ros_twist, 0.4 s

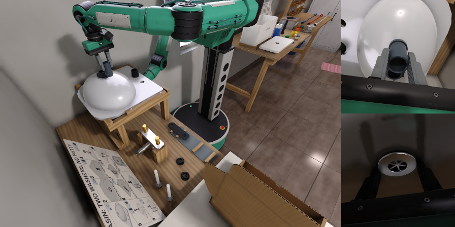R 694 -122 293, 44 6 90, 13 -99 0, 62. L 682 -48 407, -1 1 -100, 100 9 -1, 30. Base. Camera 879 667 751, -43 -56 -70, -76 65 -5

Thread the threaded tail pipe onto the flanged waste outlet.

right_twist: {linear: {x: 0.000, y: -0.001, z: 0.000}, angular: {x: 0.00, y: 0.00, z: 0.00}}
right_gripper: {position: 0.050}
left_twist: {linear: {x: 0.020, y: -0.151, z: 0.025}, angular: {x: -0.03, y: -0.01, z: 0.43}}
left_gripper: {position: 0.020}
cmd_vel: {linear: {x: 0.000, y: 0.000}, angular: {z: 0.000}}
